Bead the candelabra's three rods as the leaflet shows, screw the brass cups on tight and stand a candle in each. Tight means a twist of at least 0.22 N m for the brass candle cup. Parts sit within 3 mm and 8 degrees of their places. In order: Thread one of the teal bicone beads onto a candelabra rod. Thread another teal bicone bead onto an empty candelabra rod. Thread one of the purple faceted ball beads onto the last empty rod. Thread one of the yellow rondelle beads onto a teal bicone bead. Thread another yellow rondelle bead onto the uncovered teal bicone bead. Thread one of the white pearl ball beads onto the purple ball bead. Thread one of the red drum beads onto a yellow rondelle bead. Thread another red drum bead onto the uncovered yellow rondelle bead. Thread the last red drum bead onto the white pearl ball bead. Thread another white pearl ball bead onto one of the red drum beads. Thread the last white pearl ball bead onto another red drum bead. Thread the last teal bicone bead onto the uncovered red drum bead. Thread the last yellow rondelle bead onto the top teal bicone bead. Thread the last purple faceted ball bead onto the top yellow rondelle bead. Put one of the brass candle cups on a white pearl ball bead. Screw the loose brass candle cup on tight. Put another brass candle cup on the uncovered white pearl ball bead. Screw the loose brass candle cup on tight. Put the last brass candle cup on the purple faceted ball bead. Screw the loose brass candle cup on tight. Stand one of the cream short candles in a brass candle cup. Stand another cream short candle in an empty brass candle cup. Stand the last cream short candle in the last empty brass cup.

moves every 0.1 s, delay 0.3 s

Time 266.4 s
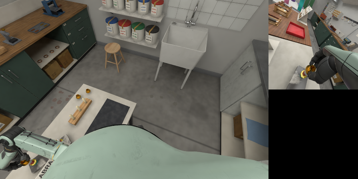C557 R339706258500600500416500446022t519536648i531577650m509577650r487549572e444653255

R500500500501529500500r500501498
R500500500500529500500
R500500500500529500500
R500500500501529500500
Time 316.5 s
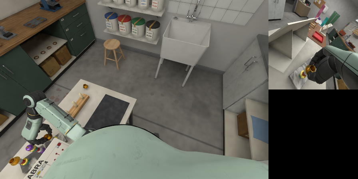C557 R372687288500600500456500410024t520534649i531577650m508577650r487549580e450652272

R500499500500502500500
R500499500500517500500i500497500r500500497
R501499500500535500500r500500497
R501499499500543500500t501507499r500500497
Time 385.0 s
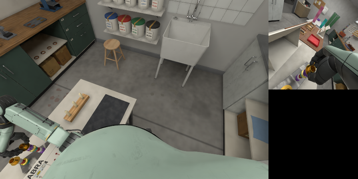C557 R355673273500600500461500408024t519534648i531578650m508577650r486549580e436644269

R500500500
R500500500500510500500i500496499m500496499r500500496
R500500500500528500500t500506499m500496499r500500497
R501500500500540500500r500500497
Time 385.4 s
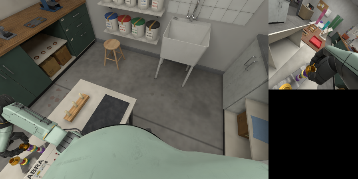C557 R355672273500600500464500407023t520535648i531577650m508577650r486549578e435643269

R501500500500543500500t501508498i499496499m500496498r500501497
R500500500500543501500t502509498m499495498r500501497
R500500500500542501500i499495499m499494498r500501497
R501500500500541500500r500501497
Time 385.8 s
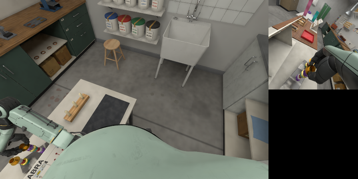C557 R355672273501600500426501432022t519535649i531576649m508576650r487549573e446653264

R500500500500540500500r500501497
R500500500501539500500r500501498
R500500500501538500500
R500500500501538500500
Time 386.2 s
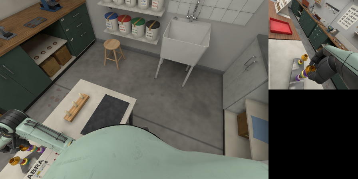C557 R355672273500600499400500490021t519536649i531576650m508576650r486550569e455659255

R500500500501538500500
R500500500501538500500
R500501500501539499500
R500501500500541499500
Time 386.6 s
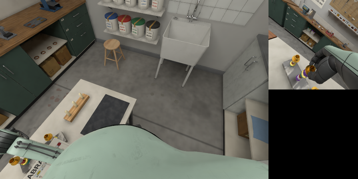C557 R355673273500600499412500548021t520535649i531576650m508575650r486551568e455660248

R500500500500542499500
R500501500500542499500
R500500500501533499500t500505499i499498500m500498500
R500500501501516499500t501500500i500501500m500500501
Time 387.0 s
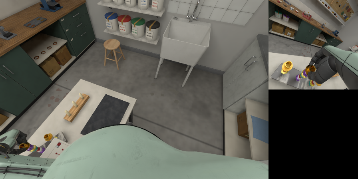C557 R355673273499600499457501590021t520535649i531575650m508575650r486551568e446656243

R500500501500504500500t500499500m500501500
Ri500501500
Ri500501500m500501499
R500501500t500499500i500502500m500502500
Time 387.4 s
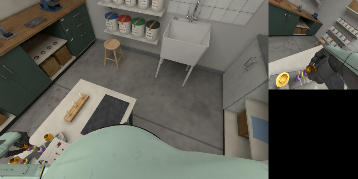C556 R355672273500600500494500600022t519534649i531576650m508576650r486551568e440652241

Rt500496500i500505500m500506500r500500501
Rt500494500i500506500m500507500r500498506
Rt500496500r500497508
Rt500499500r500498508
